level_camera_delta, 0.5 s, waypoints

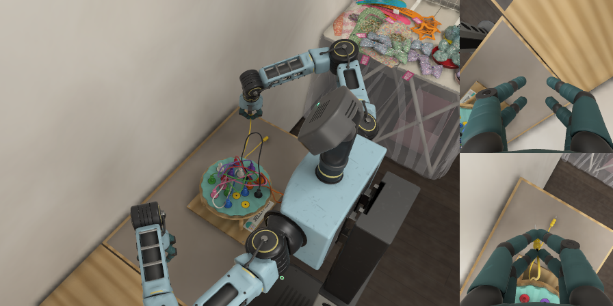R 82 1151 1089, 3 95 31, 99 0 -11, 0, tips 19 -3 132, 19 7 133, -19 10 133, -19 -6 133. L -201 1130 508, 0 100 0, -98 0 -19, 30, tips 18 23 131, 19 -23 131, -19 -23 131, -19 23 131. Base. Camera 1360, 0 79 61, 100 0 0

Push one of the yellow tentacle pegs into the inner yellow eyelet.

R476452490487425497500t500522486i500465476m500465476r500535476 Lt500500500i500500500m500500500r500500500 B500500500
